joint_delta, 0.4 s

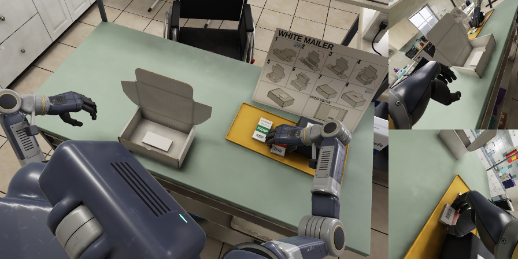R joints 38 64 -55 48 87 -86 -93, 600 -250 869, 17 3 -98, 0 100 3, 45, tips 14 13 124, 21 73 125, 4 73 125, -12 72 121, -27 70 109. L joints 76 39 -20 104 80 -115 -45, 363 387 995, 20 -17 -97, -74 62 -26, 33, tips 15 -22 124, 21 -71 125, 4 -71 125, -13 -71 122, -27 -73 109. Torso joints 549. Base. Camera 11 -109 1753, 51 17 -84, 37 -93 4

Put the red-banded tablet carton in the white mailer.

R506533523533509459548485t502520497i500491498m500495499r500498500l500500500 L501500501501501499500499t500500500m500499500l500500500 B500500500
